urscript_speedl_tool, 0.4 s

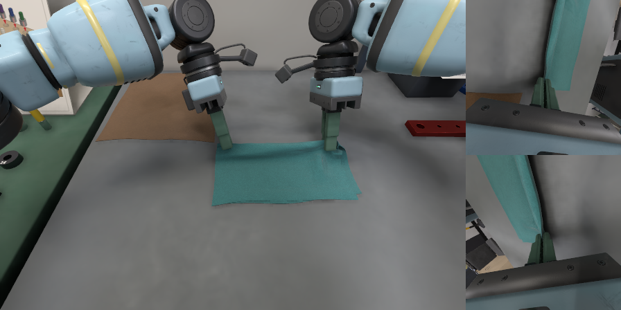R 184 319 298, 8 87 -49, 1 49 87, 3. L -13 318 301, 29 83 -48, -1 -50 -87, 2. Base. Head 0 50. Camera 348, 0 77 64, 100 0 0

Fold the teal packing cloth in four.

speedl(in_tool([0.000, 0.000, 0.000, 0.02, 0.00, 0.00]), a=5) # right
rq_move(200) # right
speedl(in_tool([0.001, -0.001, 0.001, 0.00, 0.00, 0.01]), a=5) # left
rq_move(199) # left
set_base([0.000, 0.000, 0.000])
set_head([0.00, 0.00])
